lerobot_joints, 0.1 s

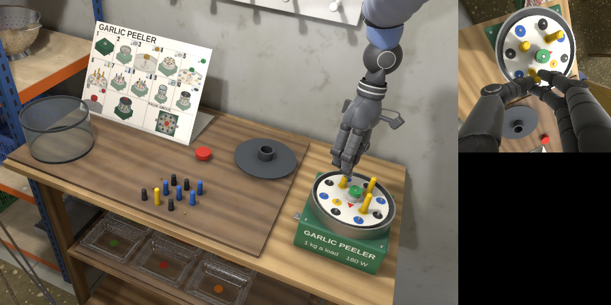R joints 94 37 -125 74 -73 14 -53, 821 -432 177, -21 -10 -97, -98 1 21, 0, tips 0 -10 174, 15 14 177, -15 -3 172. Torso joints 913. Camera 114 -702 752, 57 53 -63, 72 -69 7
{"j1.pos": 94.3, "j2.pos": 36.6, "j3.pos": -124.6, "j4.pos": 74.0, "j5.pos": -73.0, "j6.pos": 14.3, "j7.pos": -53.4, "grip.pos": 0, "thumb_x.pos": 0.0, "thumb_y.pos": -10.3, "thumb_z.pos": 174.0, "index_x.pos": 15.2, "index_y.pos": 13.8, "index_z.pos": 177.2, "middle_x.pos": -15.2, "middle_y.pos": -2.6, "middle_z.pos": 172.0, "t1.pos": 912.8}

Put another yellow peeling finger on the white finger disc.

{"j1.pos": 94.0, "j2.pos": 36.6, "j3.pos": -124.6, "j4.pos": 73.8, "j5.pos": -72.8, "j6.pos": 14.2, "j7.pos": -53.5, "grip.pos": 0, "thumb_x.pos": 0.0, "thumb_y.pos": 21.8, "thumb_z.pos": 154.7, "index_x.pos": 15.2, "index_y.pos": -24.2, "index_z.pos": 155.2, "middle_x.pos": -15.2, "middle_y.pos": -20.5, "middle_z.pos": 160.8, "t1.pos": 912.6}
